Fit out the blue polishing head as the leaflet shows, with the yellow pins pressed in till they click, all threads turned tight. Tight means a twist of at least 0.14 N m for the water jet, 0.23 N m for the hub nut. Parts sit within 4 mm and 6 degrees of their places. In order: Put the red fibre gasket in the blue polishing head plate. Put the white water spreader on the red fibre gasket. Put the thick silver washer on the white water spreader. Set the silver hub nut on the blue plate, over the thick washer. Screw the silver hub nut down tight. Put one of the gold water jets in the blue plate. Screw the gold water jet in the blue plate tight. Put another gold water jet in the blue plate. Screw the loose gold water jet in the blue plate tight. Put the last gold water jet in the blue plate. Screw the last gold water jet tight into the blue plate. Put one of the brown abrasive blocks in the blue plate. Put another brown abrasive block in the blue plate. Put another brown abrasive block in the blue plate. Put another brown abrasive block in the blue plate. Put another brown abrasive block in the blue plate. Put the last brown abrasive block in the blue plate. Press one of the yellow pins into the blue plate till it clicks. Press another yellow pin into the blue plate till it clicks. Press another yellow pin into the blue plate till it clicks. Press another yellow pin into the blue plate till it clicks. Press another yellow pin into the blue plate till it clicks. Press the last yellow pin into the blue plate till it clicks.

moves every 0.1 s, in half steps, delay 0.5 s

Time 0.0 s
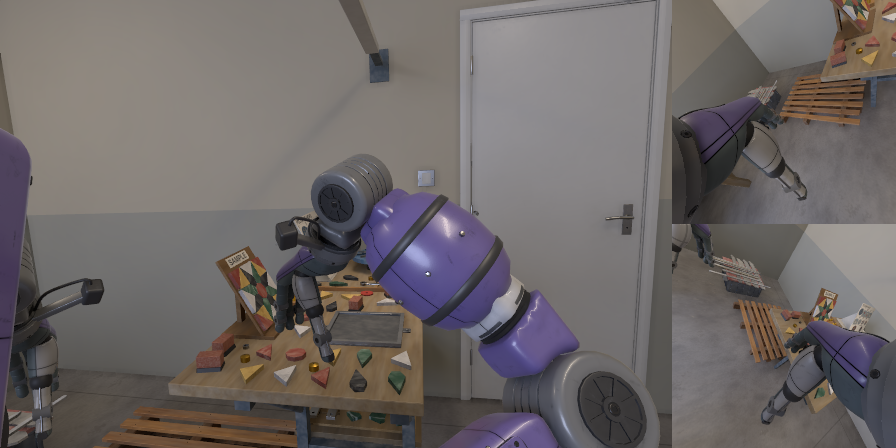C508 R486552376500600500444500583096t515488623i521606624m504606625r487607622e551553334 L404566367500600500556500417096t515512623i521394624m504394625r487393622e358536303

hold
R500496500 L500496500
R501486498e500488500 L501484498e500506510
R501470498e503474500 L501470498e501504516
R501458498e502458497 L501458498e504494515
R500450500e500448493 L500450500e509486511
R500452500502500501500e501450491 L500452500502500501500e509484509
R500454500e502452494 L500454500e508480506
R500458500e502456497 L500458500e507476505
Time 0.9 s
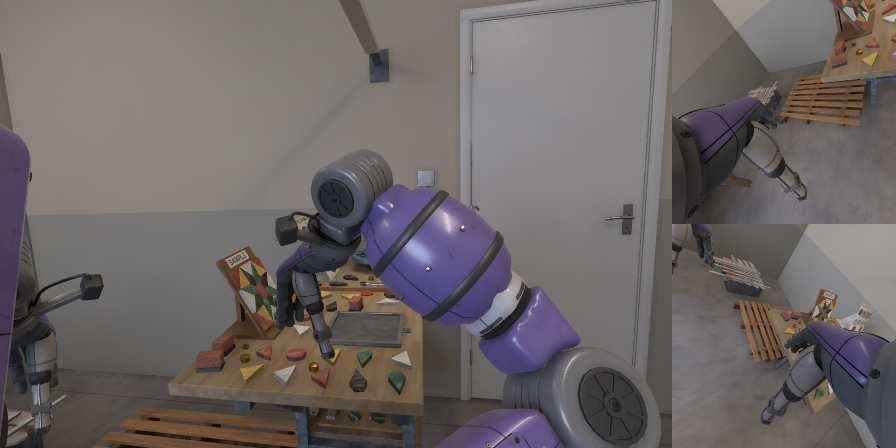C508 R486548376500600500444500583096t515488623i521606624m504606625r487607622e551550334 L404563367500600500556500417096t515512623i521394624m504394625r487393622e358536305

R500458500e502454497 L500458500e508472503
R500458500e502454497 L500458500e508472503
R500454500e501452496 L500454500e509472504
R500456500e500454497 L500458500e509474504
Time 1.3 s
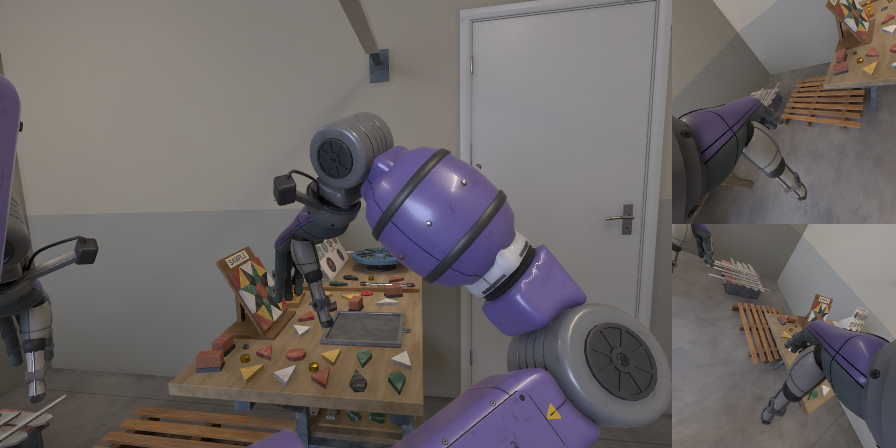C508 R486538376500600501444499583096t515488623i521606624m504606625r487607622e551540332 L404553367500600501556501417096t515512623i521394624m504394625r487393622e360533306

R500460500e500456497 L500460500e508474503
R500460500e501458498 L500460500e508474503
R499460502e501456498 L499462502e508472503
R499462502e501456498 L499462502e506468499
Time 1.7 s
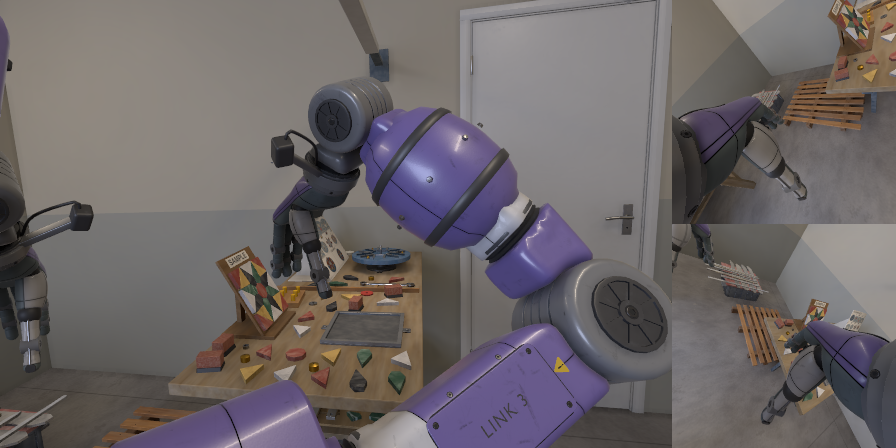C508 R486529376500600501444499583096t515488623i521606624m504606625r487607622e551530331 L404543367500600501557501418096t515512623i521394624m504394625r487393622e362527307

R499466502e502460501 L499466502e504466498
R499478502498500499500e501474506 L500480500498500499500e501476498
L499496502
hold
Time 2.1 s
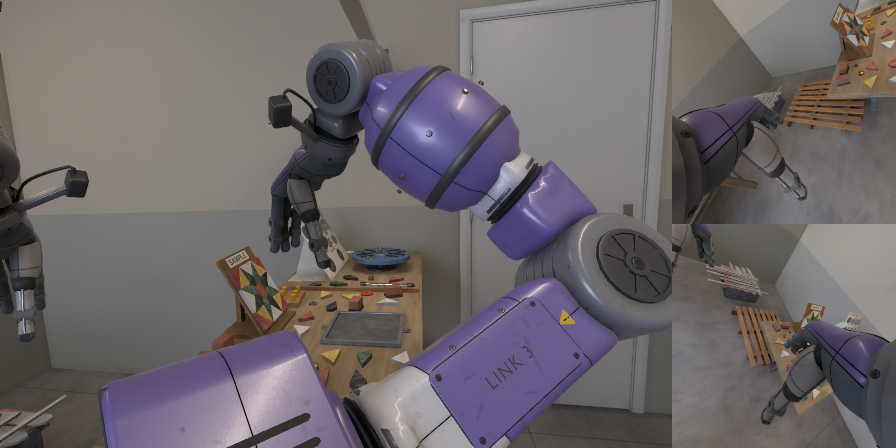C508 R486520376500600501444499583096t515488623i521606624m504606625r487607622e552520331 L404535367500600501557501417096t515512623i521394624m504394625r487393622e363522308

hold
hold
hold
hold
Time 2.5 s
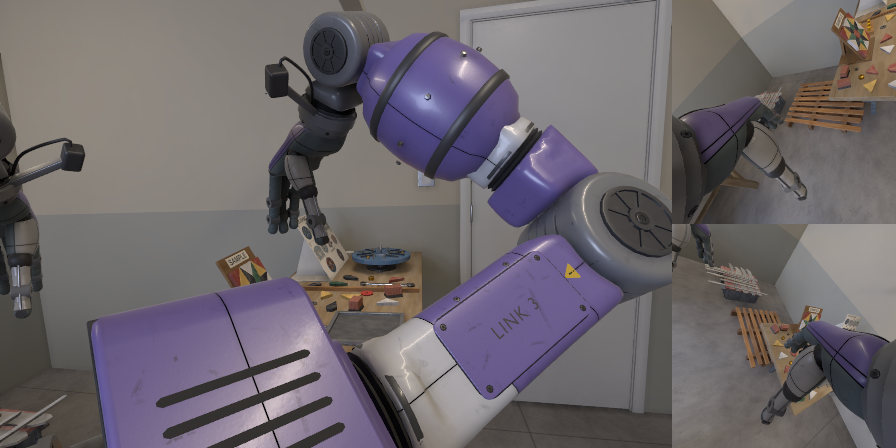C508 R486516376500600500444500583096t515488623i521606624m504606625r487607622e552515331 L404530367500600500556500417096t515512623i521394624m504394625r487393622e363517307

B500497500
B500493500
R502500501 B501488500
B501484500
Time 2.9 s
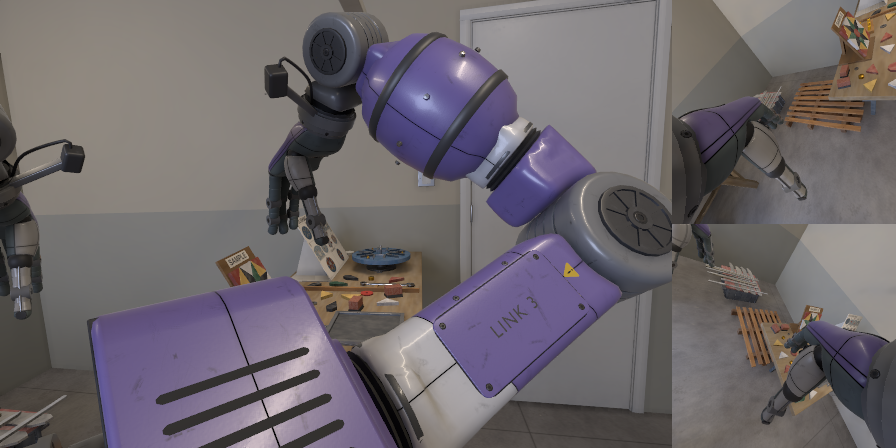C508 R486516376500600500444500583096t515488623i521606624m504606625r487607622e552515331 L404530367500600500557500417096t515512623i521394624m504394625r487393622e363517307

B501480500
B501476500
B501472500
B501469500
B501466500
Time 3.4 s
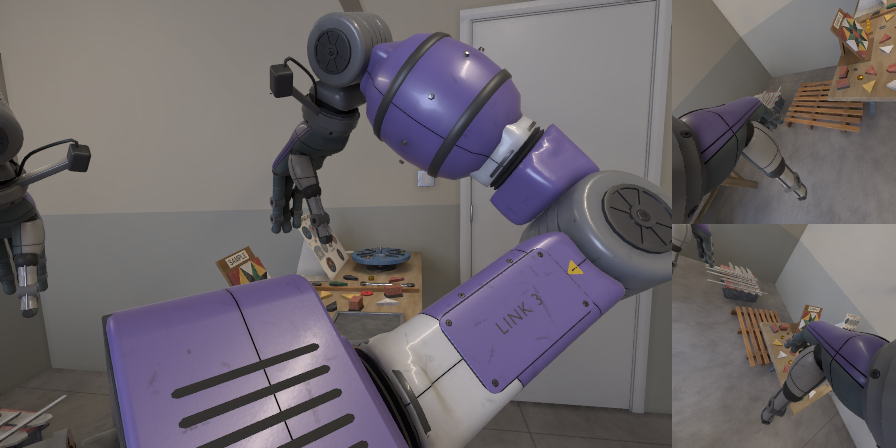C508 R488515378500600500444500583096t515488623i521606624m504606625r487607622e555515334 L406530369500600500556500417096t515512623i521394624m504394625r487393622e367517310

B502464500
B502462500
B502462500
B501461500
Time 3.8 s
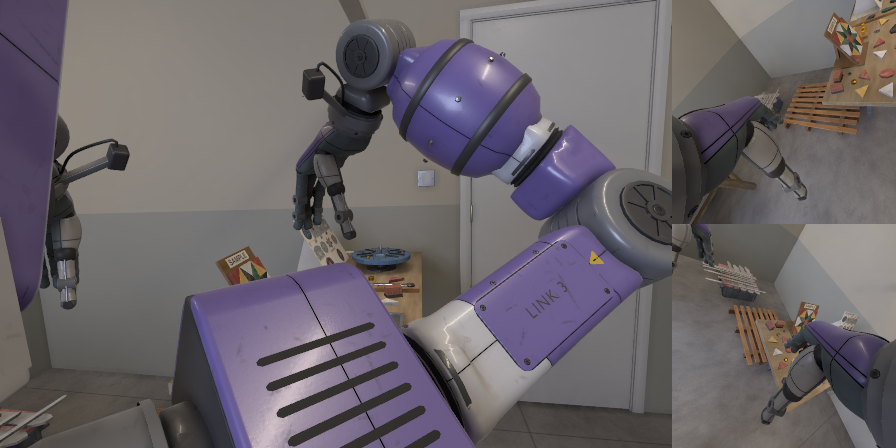C508 R497516385500600500444500583096t515488623i521606624m504606625r487607622e564515341 L415530375500600500556500417096t515512623i521394624m504394625r487393622e376517317

B501461500
B502462500
B502464500
B502465501
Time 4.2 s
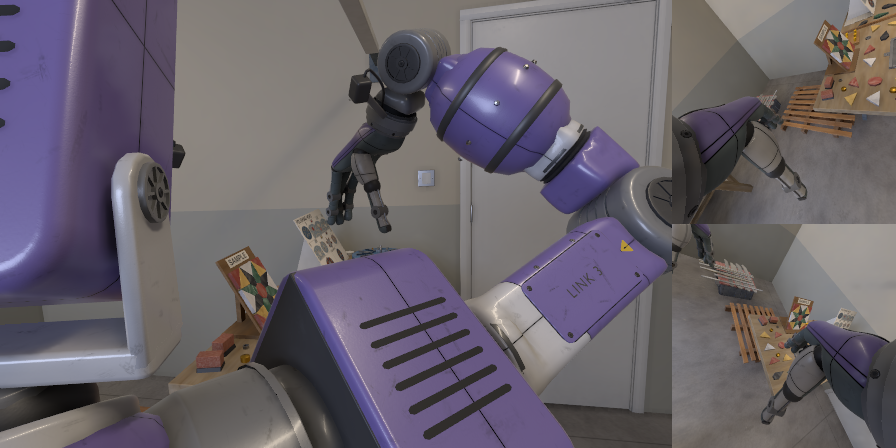C508 R509516394500600500444500583096t515488623i521606624m504606625r487607622e577515350 L427530385500600500556500417096t515512623i521394624m504394625r487393622e388517326

B501467501
B501469500
B501474499
B501477500
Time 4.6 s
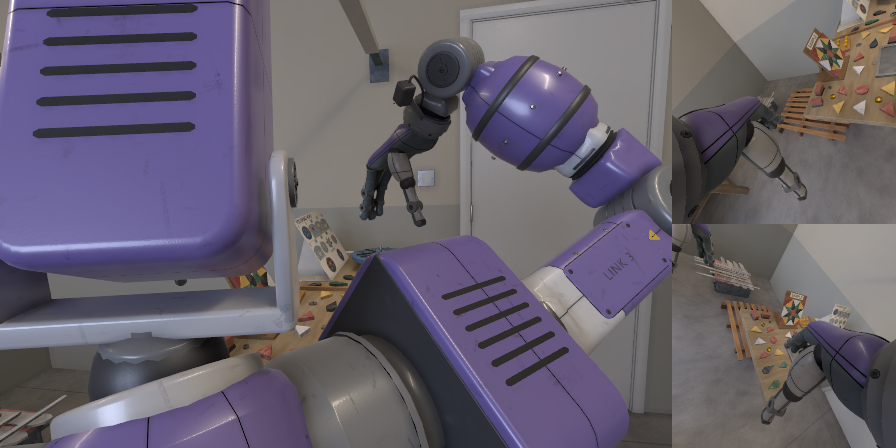C508 R523516404500600500444500583096t515488623i521606624m504606625r487607622e590515360 L440530394500600500556500417096t515512623i521394624m504394625r487393622e401517336

B501481500
B501486500
B501490500
B500494500
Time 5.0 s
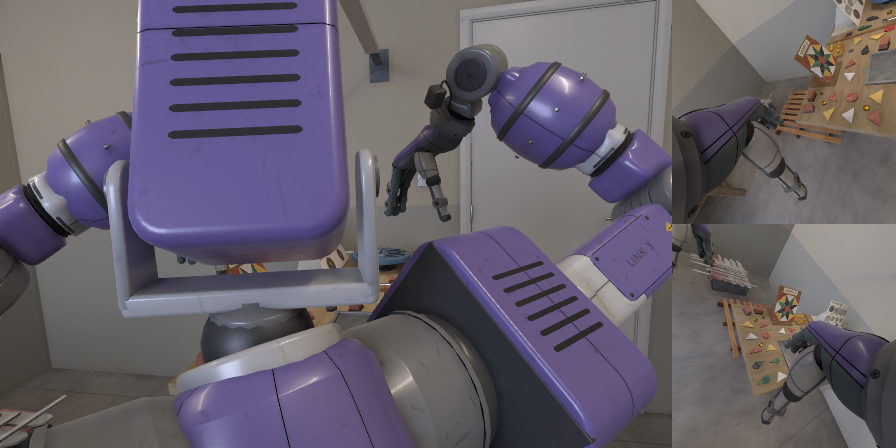C508 R533516412500600500443500582096t515488623i521606624m504606625r487607622e600515368 L451530403500600500557500418096t515512623i521394624m504394625r487393622e412517343

hold
B500499501
B500498502
B500496502
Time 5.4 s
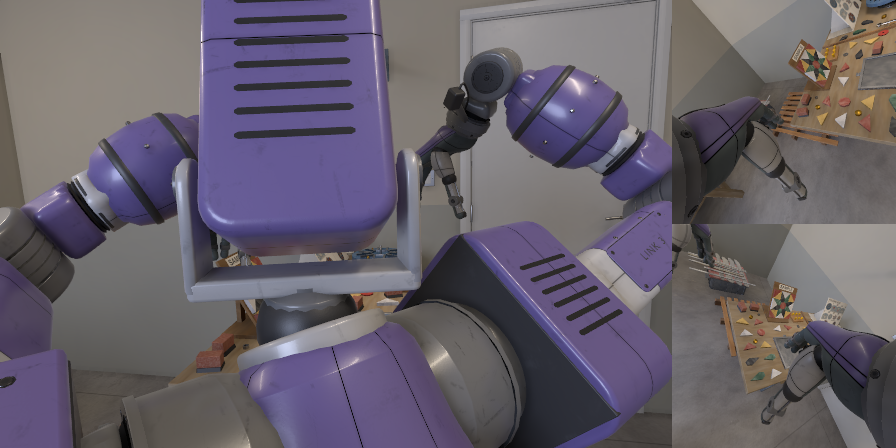C508 R539516417500600500443500583096t515488623i521606624m504606625r487607622e605515372 L457530407500600500557500418096t515512623i521394624m504394625r487393622e417517347

B500495502
B500493503
B500492504
B501490504
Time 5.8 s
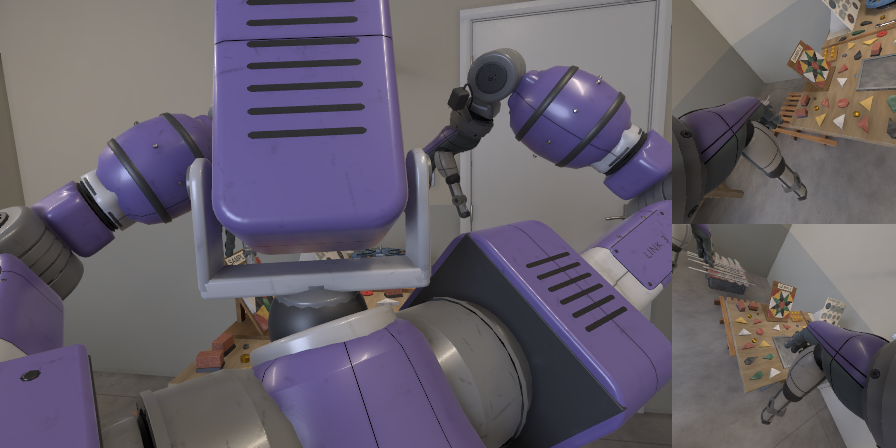C508 R540515417500600500443500582096t515488623i521606624m504606625r487607622e606515372 L457530407500600500557500418096t515512623i521394624m504394625r487393622e417517348

L502500501 B501489505
B501488505
B500487506
B500485507
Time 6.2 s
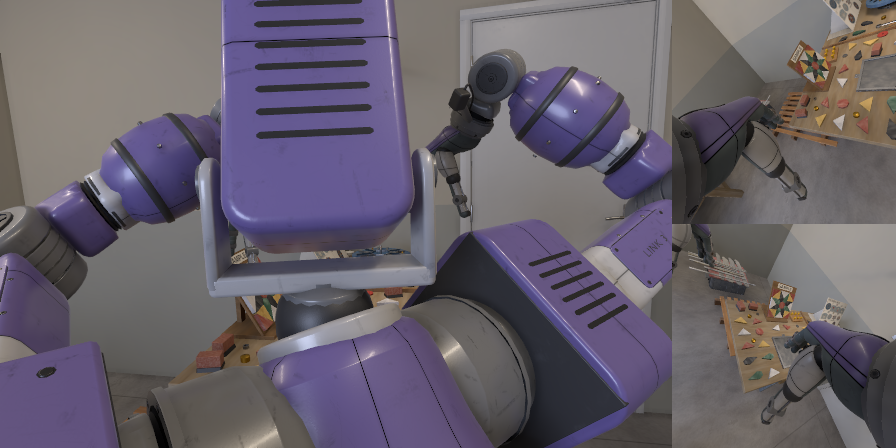C508 R541515419500600500443500582096t515488623i521606624m504606625r487607622e607515375 L459530408500600500557500418096t515512623i521394624m504394625r487393622e419517348

B501484507
B501483508
B501482508
B501481509
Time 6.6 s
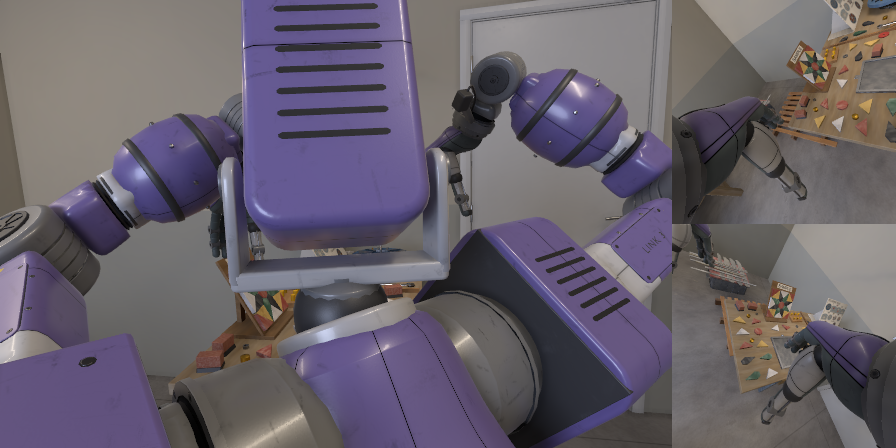C508 R543516422500600500442500581096t515488623i521606624m504606625r487607622e610515379 L461530411500600500558500419096t515512623i521394624m504394625r487393622e422517350

B501480509
B501478510
B501476511
B501475512
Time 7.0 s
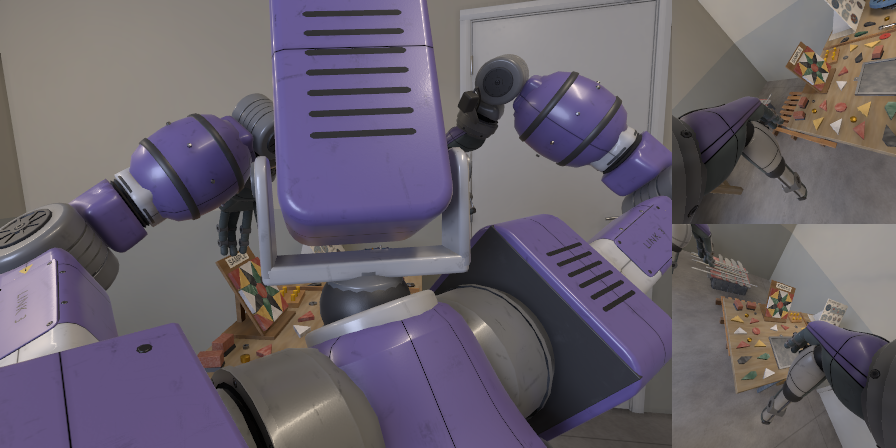C508 R545516427500600500440500580096t515488623i521606624m504606625r487607622e614515386 L464530414500600500560500420096t515512623i521394624m504394625r487393622e427517353

B501475512
B501474512
B501473512
B501472513
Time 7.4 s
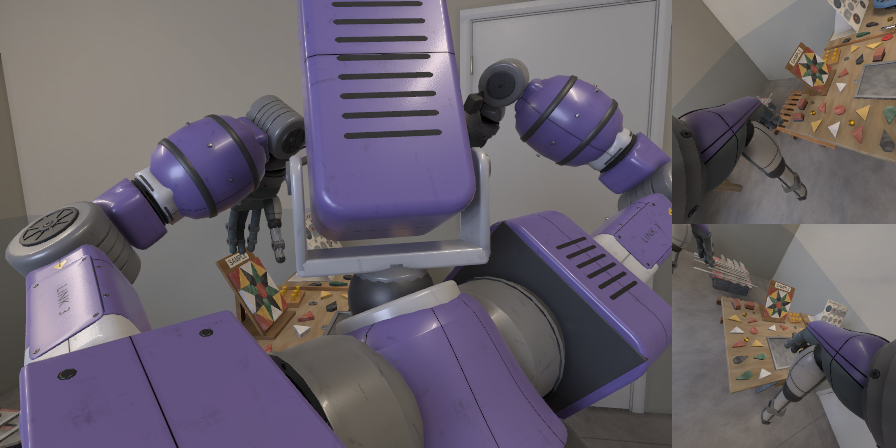C508 R549515433500600500438500578096t515488623i521606624m504606625r487607622e618515394 L467530418500600500562500422096t515512623i521394624m504394625r487393622e433517356

B501470514
B502469514
B502469514
B502468515
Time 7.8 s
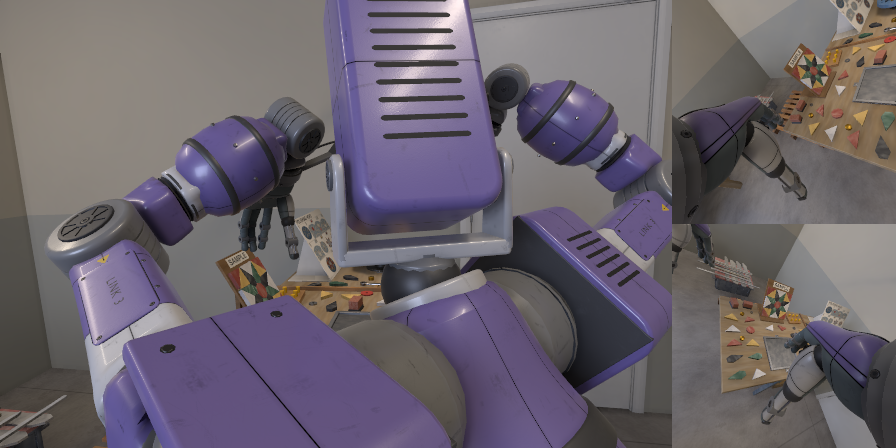C508 R553516441500600500435500576096t515488623i521606624m504606625r487607622e624515405 L472530423500600500565500424096t515512623i521394624m504394625r487393622e439517359

B501467516
B501466515
B502465516
B502464517
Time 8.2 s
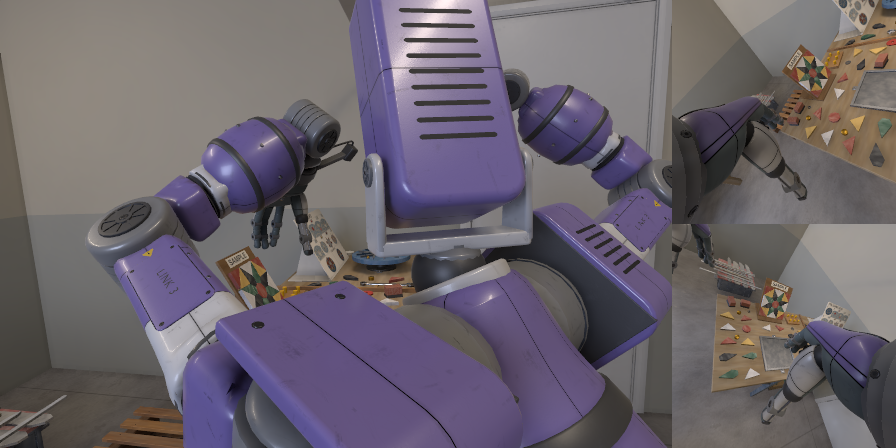C508 R557516450500600500432500573096t515488623i521606624m504606625r487607622e629514417 L477530429500600500568500427096t515512623i521394624m504394625r487393622e447517364

B502464517
B502463516
B502462517
B502462518
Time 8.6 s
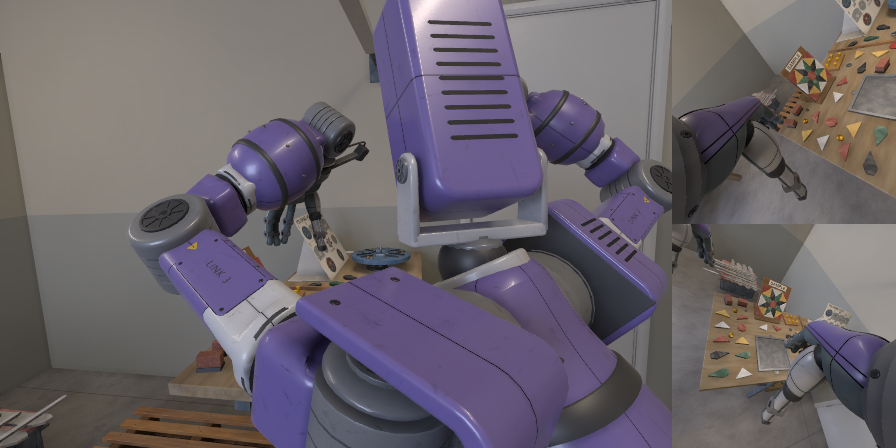C508 R561515461500600500429500570096t515488623i521606624m504606625r487607622e635514431 L482530436500600500571500430096t515512623i521394624m504394625r487393622e455517370

B502461519
B502460518
B502459518
B502460518
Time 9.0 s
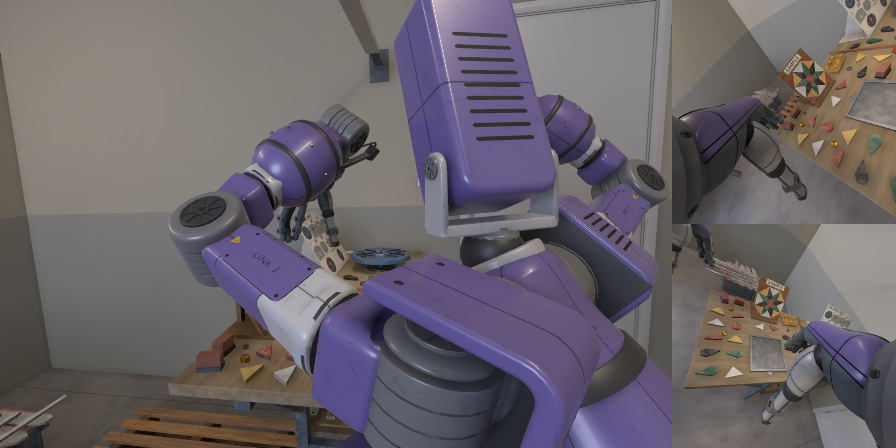C508 R565515473500600500425500566096t515488623i521606624m504606625r487607622e640514447 L488530444500600500575500434096t515512623i521394624m504394625r487393622e464517377

B502459519
B502459519
B502458520
B502457520
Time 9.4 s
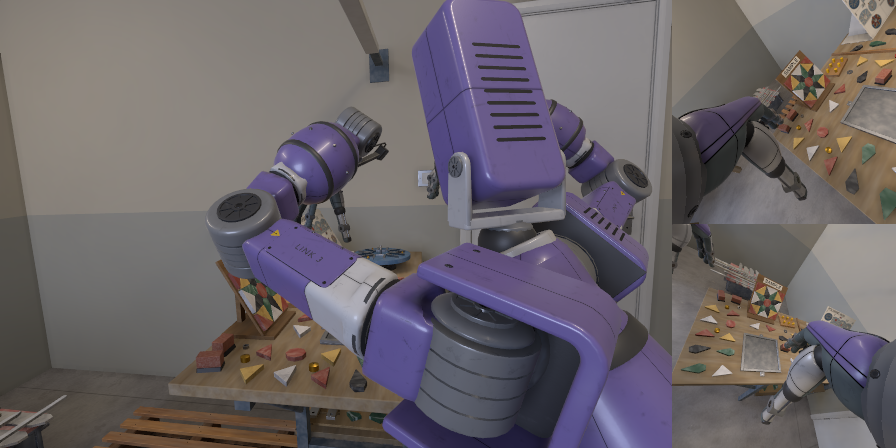C508 R569515486500600500422500562096t515488623i521606624m504606625r487607622e645514464 L493530453500600500578500438096t515512623i521394624m504394625r487393622e473517385

B502457520
B502458519
B502457520
B502458519
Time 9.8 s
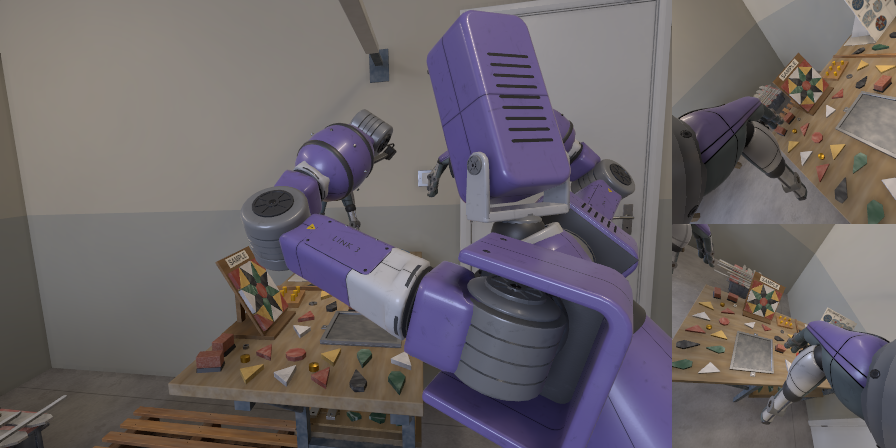C508 R572515499500600500419500558096t515488623i521606624m504606625r487607622e650514482 L498530462500600500582500442096t515512623i521394624m504394625r487393622e482517393

B503457519
B503457520
B502457520
B502458520
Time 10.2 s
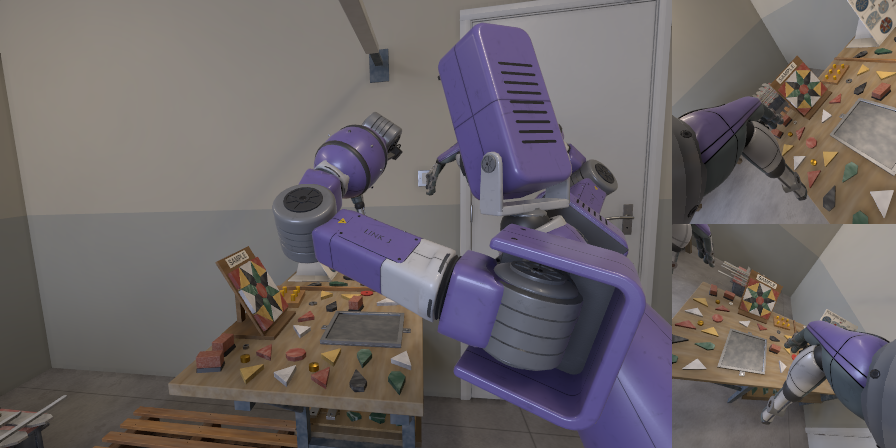C508 R574515514500600500415500553096t515488623i521606624m504606625r487607622e653514501 L503530472500600500585500447096t515512623i521394624m504394625r487393622e491517403

B502457520
B502457520
B502458519
B502459519
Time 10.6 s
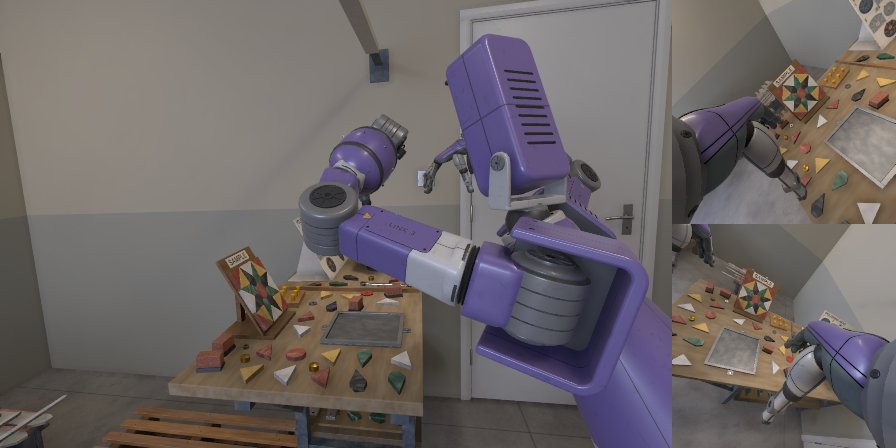C508 R576516528500600500412500548096t515488623i521606624m504606625r487607622e655514520 L507530483500600500588500452096t515512623i521394624m504394625r487393622e499517413

B502458519
B502458519
B503458519
B503459519
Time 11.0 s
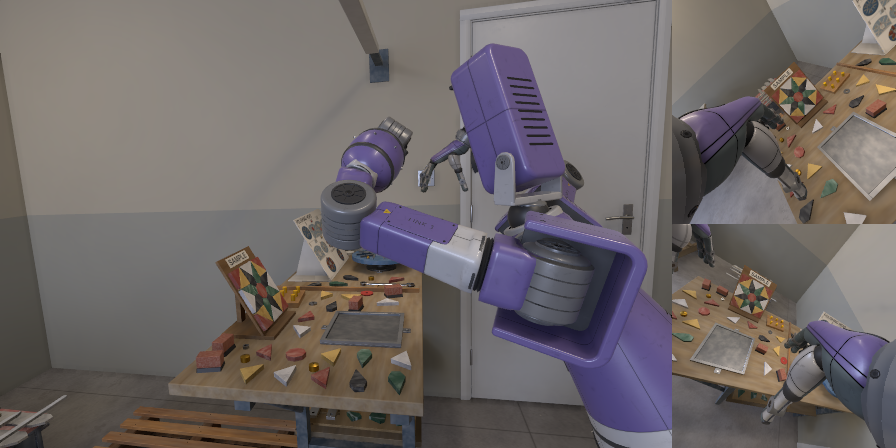C508 R577516543500600500410500543096t515488623i521606624m504606625r487607622e656514539 L510530494500600500590500457096t515512623i521394624m504394625r487393622e506517423

R498500499 B502459519
B502459519
B502461518
B502461518
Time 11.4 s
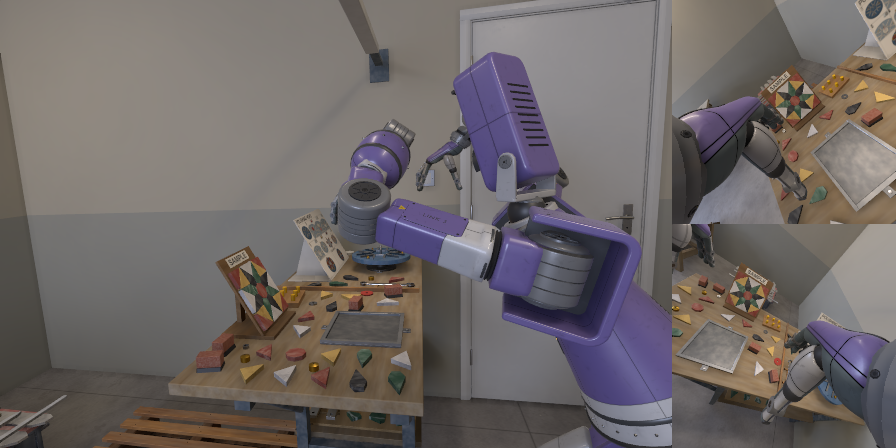C508 R577516557500600500407500538096t515488623i521606624m504606625r487607622e656514558 L513530504500600500593500462096t515512623i521394624m504394625r487393622e513517434

B502462518
B502462518
B502463517
B502463517
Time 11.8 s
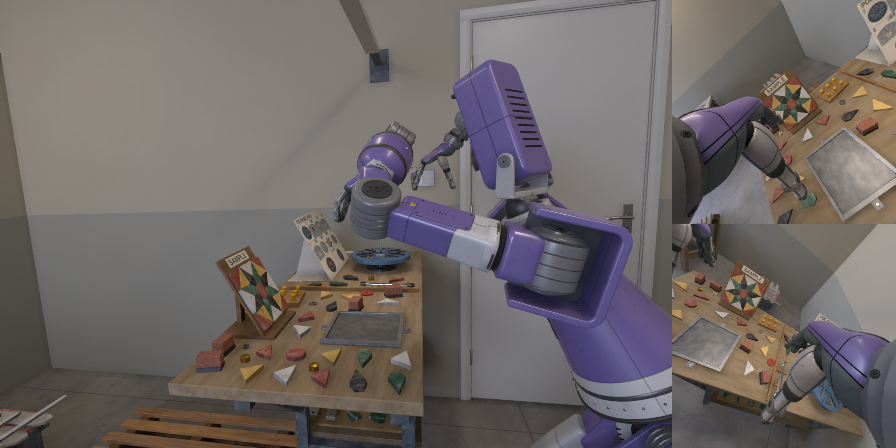C508 R576516571500600500405500533096t515488623i521606624m504606625r487607622e655515576 L515530515500600500595500467096t515512623i521394624m504394625r487393622e519517444

B501464516
B501465516
B502465516
B502466516
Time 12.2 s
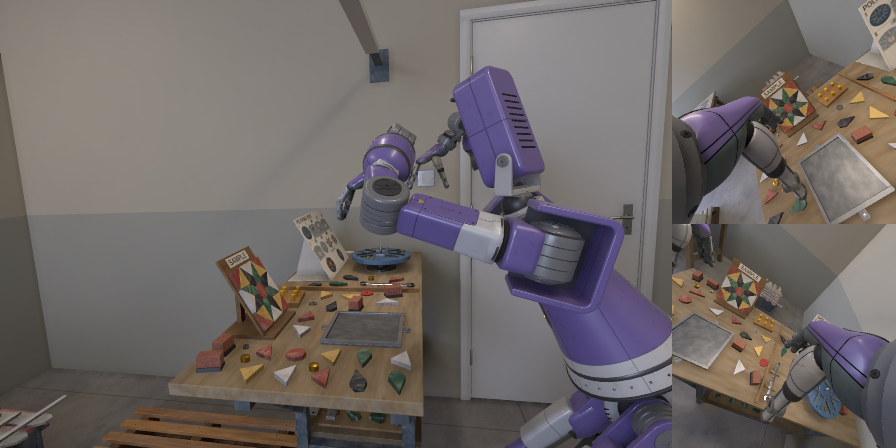C508 R574516584500600500404500528096t515488623i521606624m504606625r487607622e653515594 L517530525500600500596500472096t515512623i521394624m504394625r487393622e524517454

B502467515
B501468515
B501469514
B501470514
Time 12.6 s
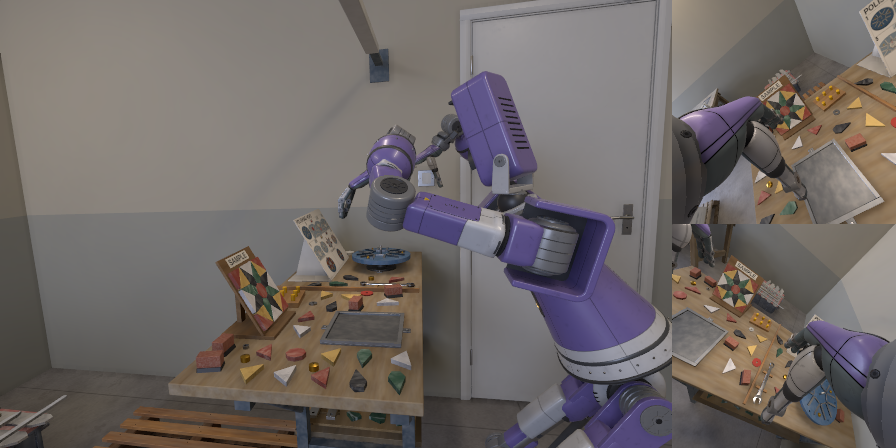C508 R572516596500600500403500523096t515488623i521606624m504606625r487607622e651515609 L518530534500600500597500477096t515512623i521394624m504394625r487393622e529517464

B502472513
B502472513
B501473512
B501475512
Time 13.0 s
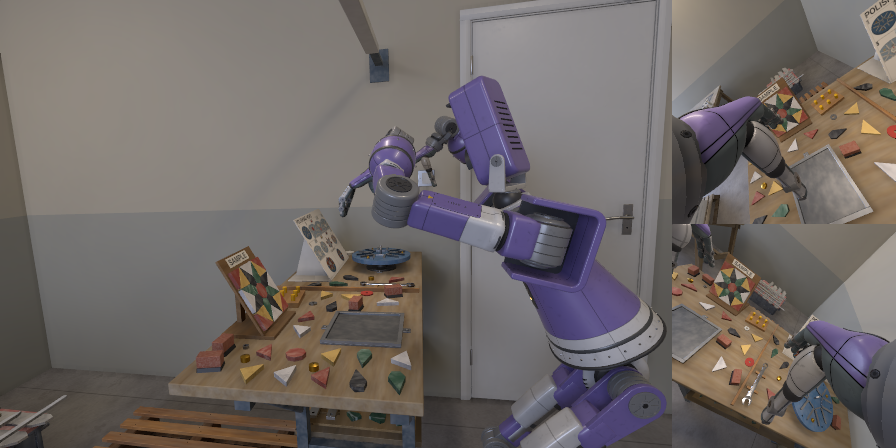C508 R570516606500600500402500519096t515488623i521606624m504606625r487607622e648515620 L518530542500600500598500481096t515512623i521394624m504394625r487393622e531517471

B501475511
B501476511
B501478510
B501479510
